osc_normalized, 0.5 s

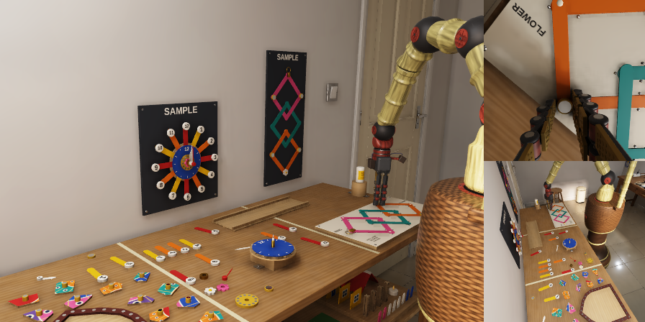R 568 -309 35, 0 0 -100, -78 63 0, 26. Base. Camera -344 1097 527, 77 -60 -21, -62 -79 1

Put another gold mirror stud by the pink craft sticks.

[-0.002, -0.001, 0.452, 0.000, 0.000, 0.000, 0.60, 0.000, 0.000, 0.000]
